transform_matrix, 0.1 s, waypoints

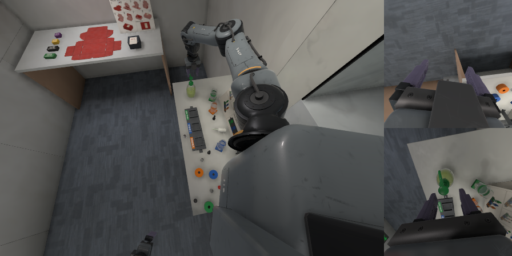R 295 -781 235, 0 -1 -100, -92 -38 1, 54. L 315 235 166, 0 0 -100, 0 -100 0, 94. Base. Head -80 66. Camera 171 -59 923, 7 -40 -91, -98 -18 0
right matrix: 0.385 -0.923 -0.003 0.295 -0.923 -0.385 -0.006 -0.781 0.004 0.005 -1.000 0.235; gripper: 0.054
left matrix: 1.000 0.000 0.000 0.315 0.000 -1.000 -0.001 0.235 0.000 0.001 -1.000 0.166; gripper: 0.094
base: 0.000 0.000 0.000
head: -1.394 1.153

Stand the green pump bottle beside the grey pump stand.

right matrix: 0.380 -0.925 -0.006 0.264 -0.925 -0.380 0.000 -0.777 -0.002 0.005 -1.000 0.232; gripper: 0.068
left matrix: 1.000 0.000 0.000 0.314 0.000 -1.000 0.000 0.235 0.000 0.000 -1.000 0.166
base: 0.000 0.000 0.001
head: -1.392 1.153
